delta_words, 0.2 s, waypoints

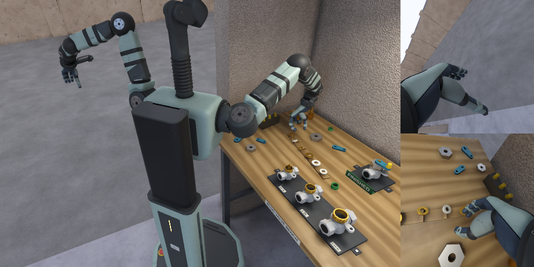R 436 752 1049, 17 87 -46, -78 41 48, 34, tips 12 16 104, 20 62 105, 5 63 105, -8 33 55. L -632 491 1156, -2 100 1, 70 2 -71, 81, tips 13 10 103, 18 -89 104, 3 -89 105, -11 -90 102. Base. Camera 810, -4 58 81, 100 7 0

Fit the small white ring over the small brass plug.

R left 10 down 3 near 8 tipnear 3 ccw 14 tipleft 8 open 1t500500500i500500500m500499500r500500500 L right 0 tipaway 0 B500500500
